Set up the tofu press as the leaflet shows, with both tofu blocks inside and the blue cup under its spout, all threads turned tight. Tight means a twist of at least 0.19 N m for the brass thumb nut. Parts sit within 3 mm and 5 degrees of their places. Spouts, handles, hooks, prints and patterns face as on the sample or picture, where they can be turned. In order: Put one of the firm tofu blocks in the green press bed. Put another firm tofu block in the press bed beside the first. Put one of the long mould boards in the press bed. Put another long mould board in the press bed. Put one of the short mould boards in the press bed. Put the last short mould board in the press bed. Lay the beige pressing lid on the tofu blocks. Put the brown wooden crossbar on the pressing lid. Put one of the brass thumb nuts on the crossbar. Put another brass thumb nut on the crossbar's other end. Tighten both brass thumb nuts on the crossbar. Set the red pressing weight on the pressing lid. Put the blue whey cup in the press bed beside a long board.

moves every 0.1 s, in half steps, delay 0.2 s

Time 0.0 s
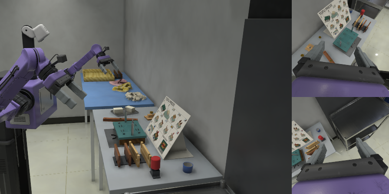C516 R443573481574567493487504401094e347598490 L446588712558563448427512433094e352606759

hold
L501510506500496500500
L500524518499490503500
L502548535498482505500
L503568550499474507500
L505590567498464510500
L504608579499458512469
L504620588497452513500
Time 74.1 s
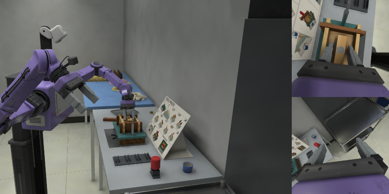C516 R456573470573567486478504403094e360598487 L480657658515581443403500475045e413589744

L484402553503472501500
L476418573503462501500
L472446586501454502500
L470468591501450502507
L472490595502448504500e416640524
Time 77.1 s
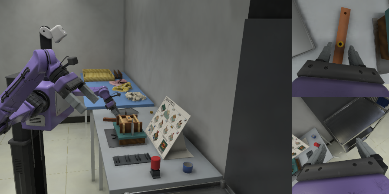C516 R455573470573567486478504403094e360598487 L457678730553585500500500400052e344632740

L522538500
L515526499502500499500
hold
hold
L500500500500500500469
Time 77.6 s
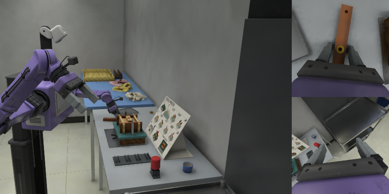C516 R456573470573567486478504403094e360598487 L461685729553585500499500400052e350631743

hold
hold
L500500500
L500498500
L500484500
L501464497500502500500
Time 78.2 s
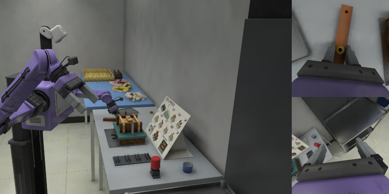C516 R456573470573567486478504403094e360598487 L461685729553585500499500400034e350632744

L504430494500504500500
L504400487500506500500
L506376477500512500500
L509368464500518500500
L512368449500526500500
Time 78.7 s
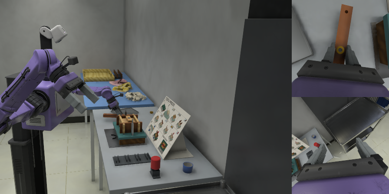C516 R456573470573567486478504403094e360598487 L462674728553585499497500400034e350630744

L517372436500534500500
L521384422500540500500
L524396414499544498500
L525414407499548498500
L525428407499548498500
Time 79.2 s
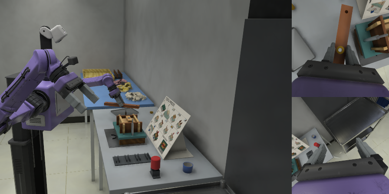C516 R456573470573567486478504403094e360598487 L465650718551585489478500402034e358624749

L524446405500550500500
L524458405500550500500
L522472406500550500500
L522480406499550498500
L522488406499550498500
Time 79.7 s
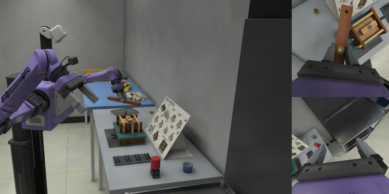C516 R456573470573567486478504403094e360598487 L470638699545585473448500415034e374617754

L522494406497550499500
L522500406498548501500
L522506406498548501500
L522512406499548498500
L521518409499548498500
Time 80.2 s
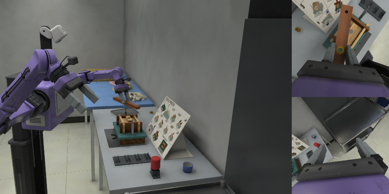C516 R456573470573567486478504403094e360598487 L474636681533585459422500437034e389607754

L520520411499548498500
L518522419500544500500
L517518431500538500500
L513516446499530498500
L509510464
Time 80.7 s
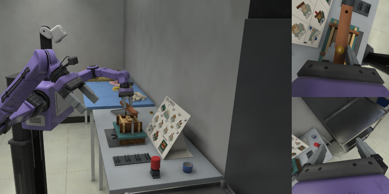C516 R456573470573567486478504403094e360598487 L478639664518585451406500465034e406596749

L504506482497510499500
hold
hold
L500500500500500500500
hold
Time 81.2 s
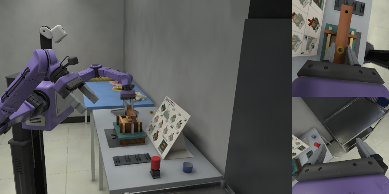C516 R456573470573567486478504403094e360598487 L480641658513585448403500475034e413592745

hold
L499500503
L499502503
L499508503
L498514501
L500524500
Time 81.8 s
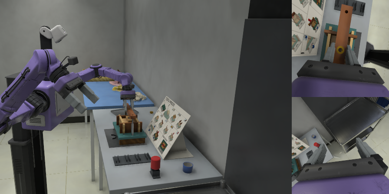C516 R456573470573567486478504403094e360598487 L480642658513585449403500475034e413592745

L500530500
L500538500
L500538500
L498534501
L498524501
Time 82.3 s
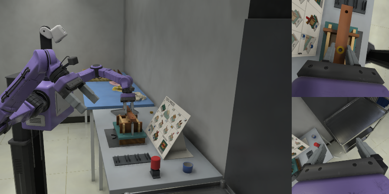C516 R456573470573567486478504403094e360598487 L480647658513585449403500475034e413593745

hold
L500506500
L500502500
hold
hold
L500502500500500500518
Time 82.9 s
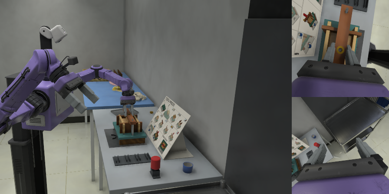C516 R456573470573567486478504403094e360598487 L480651658513585449403500475034e413594745

hold
hold
hold
L500492500
L500476500
L508458507500494500500
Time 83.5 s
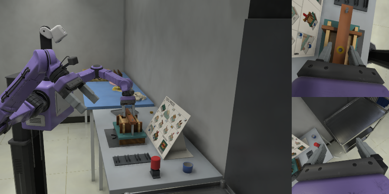C516 R456573470573567486478504403094e360598487 L480651658513585449403500475052e413594745

L521440519500488500500
L539442538499476498500
L557458556497466499500
L571482570497458499500
L580500579497452499500
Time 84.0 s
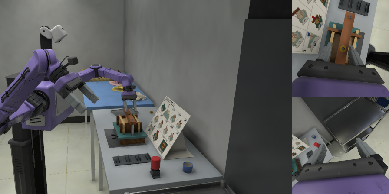C516 R456573470573567486478504403094e360598487 L483642661518585450405501468052e412593745

L583512581496450497489
L583522581496450497500
L583530581496450497500
L583540581498452496500
L582548584498452496500
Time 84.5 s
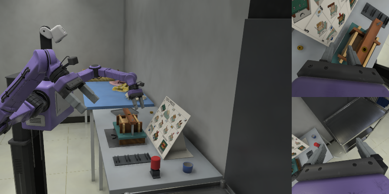C516 R456573470573567486478504403094e360598487 L499643676533583456420500440041e410594747

L582556584497452495500
L582562584497450495500
L580570583497450495500
L580578583498450496500
L580584583500450496500
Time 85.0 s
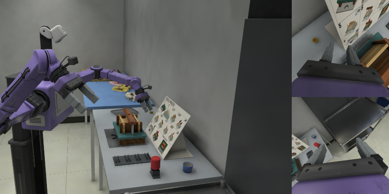C516 R456573470573567486478504403094e360598487 L515653692548582467443500418041e413596746

L576586580500454496500
L567582571500458496500
L557572561500464496500
L545558549500470496500
L532542533499480498500
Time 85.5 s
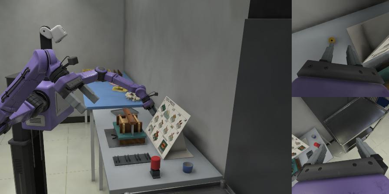C516 R456573470573567486478504403094e360598487 L529669708557580483472500404041e421598741

L519526520499488498500
hold
hold
hold
hold
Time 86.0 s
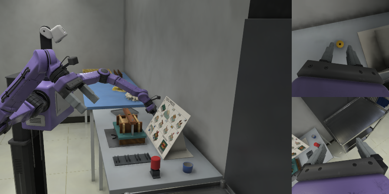C516 R456573470573567486478504403094e360598487 L534676713560580489483500401041e426601737

L504506498500496500500
L507512496500492500500
L514520497500490500500
L519526497500490500500
L524532495
L527536495
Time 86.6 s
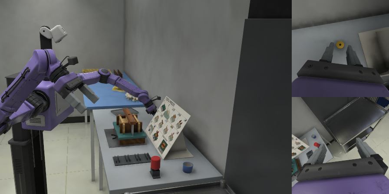C516 R456573470573567486478504403094e360598487 L535677713560579491486500401041e427601736

L525534496
L523530497
L515520499
hold
hold
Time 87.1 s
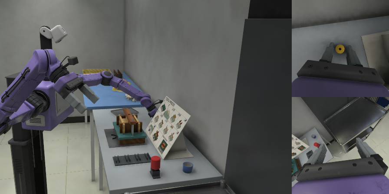C516 R456573470573567486478504403094e360598487 L540683713560580493489500401041e432604731

L500500500500500500474
hold
hold
hold
L500496500
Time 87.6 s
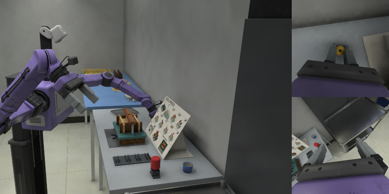C516 R456573470573567486478504403094e360598487 L541685712560579493489500401026e433605730

L500484500
L495464498
L485434492500502500500
L467408483500504500500
L444398468500508500500
